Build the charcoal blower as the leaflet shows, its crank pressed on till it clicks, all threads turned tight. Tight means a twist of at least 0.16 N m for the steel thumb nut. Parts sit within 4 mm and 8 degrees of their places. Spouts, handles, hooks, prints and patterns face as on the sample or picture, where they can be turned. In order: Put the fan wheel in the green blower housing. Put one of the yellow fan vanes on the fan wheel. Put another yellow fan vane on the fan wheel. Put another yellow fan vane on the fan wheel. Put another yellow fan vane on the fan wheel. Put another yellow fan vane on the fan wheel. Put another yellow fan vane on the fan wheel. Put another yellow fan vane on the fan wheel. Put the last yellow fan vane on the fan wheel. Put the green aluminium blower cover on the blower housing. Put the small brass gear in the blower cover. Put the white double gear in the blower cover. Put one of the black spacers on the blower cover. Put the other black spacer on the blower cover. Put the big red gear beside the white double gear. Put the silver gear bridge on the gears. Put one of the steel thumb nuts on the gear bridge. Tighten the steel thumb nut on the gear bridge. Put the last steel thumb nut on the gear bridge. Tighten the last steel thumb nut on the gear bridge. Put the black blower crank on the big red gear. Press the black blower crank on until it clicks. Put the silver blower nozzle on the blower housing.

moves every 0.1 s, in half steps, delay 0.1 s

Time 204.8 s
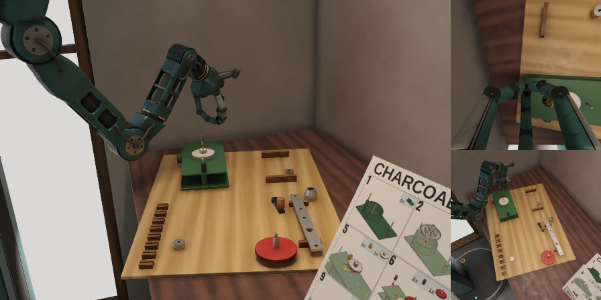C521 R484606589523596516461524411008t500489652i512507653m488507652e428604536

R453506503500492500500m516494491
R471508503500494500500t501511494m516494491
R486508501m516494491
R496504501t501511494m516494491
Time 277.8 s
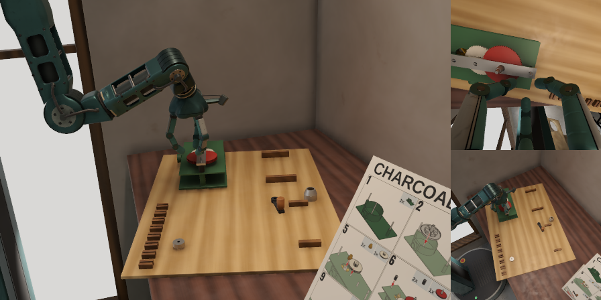C521 R472610531500600501463501407036t500473652i523513652m477513652e403573510

R493524385498530500500
R493524383498532500500
R493524383498532500500
R493526385498532502500
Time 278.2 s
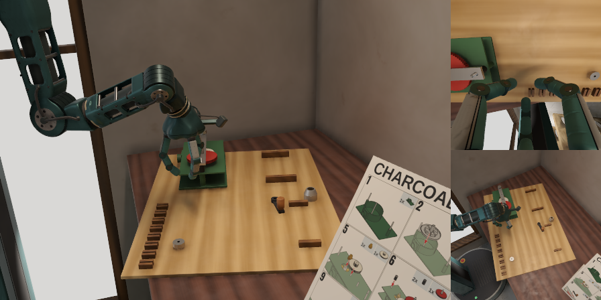C521 R470615506500600501443501418036t500473652i523513652m477513652e398573508

R493524385498532502500
R495524383498532500500
R495526387498530500500
R495528395498528500500
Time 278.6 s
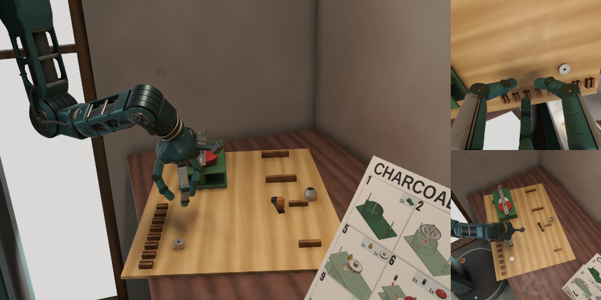C521 R469620485500600501428501431036t500473652i523513652m477513652e399573506

R496530412498522502500
R499530431498518502500
R499528453498512500500
R499524471498508500500
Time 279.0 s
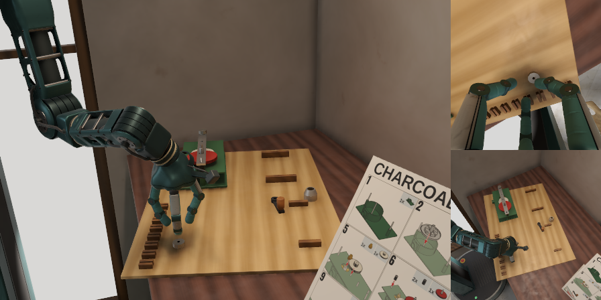C521 R468626468500600501418500443036t500473652i523513652m477513652e403572500

R499518486
R499512496
R500506500
hold
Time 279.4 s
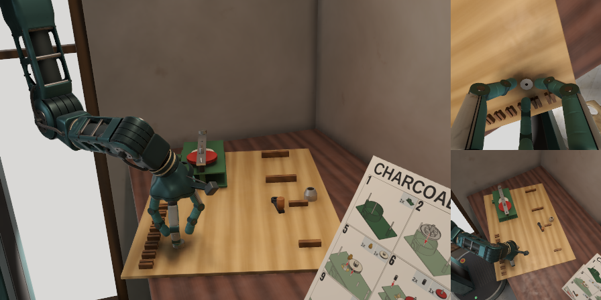C521 R467630465500600500417500445036t500473652i523513652m477513652e404572499

hold
hold
R500508498
R498518498
R498522498
